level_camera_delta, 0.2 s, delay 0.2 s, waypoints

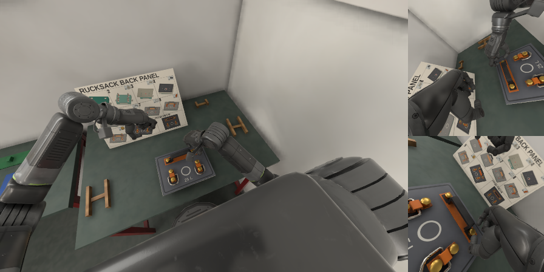R -49 558 312, 0 100 0, -74 0 67, 15, tips 17 26 106, 17 68 108, 6 44 74, -10 41 66, -22 39 60. L -233 442 320, 1 100 0, -77 0 -64, 15, tips 17 -26 106, 17 -68 108, 7 -43 74, -10 -40 66, -21 -39 60. Base. Head -23 55. Camera 1465, 0 82 57, 100 0 0

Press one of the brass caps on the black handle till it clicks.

R500500500500500500491t501505500i501491500m500500500r500500500l500500499 L500500500500500500499t500501500i500500499m500500500r500500500l500500500 B500500500 E504500
